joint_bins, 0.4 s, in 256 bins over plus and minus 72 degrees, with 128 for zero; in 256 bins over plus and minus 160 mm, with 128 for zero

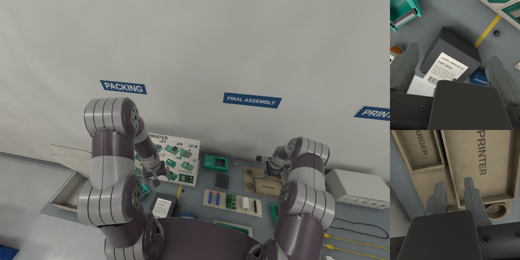R joints 18 63 10 75 0 32 72, 515 -332 60, 0 0 -100, -100 1 0, 26. L joints 16 14 28 126 0 13 5, 317 259 183, 0 0 -100, 35 -94 0, 94. Torso joints 789. Base. Camera 23 15 867, 69 13 -71, 19 -98 0

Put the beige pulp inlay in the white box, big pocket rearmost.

128 138 128 120 127 125 128 70 128 128 128 128 128 128 128 255 128 128 128 128
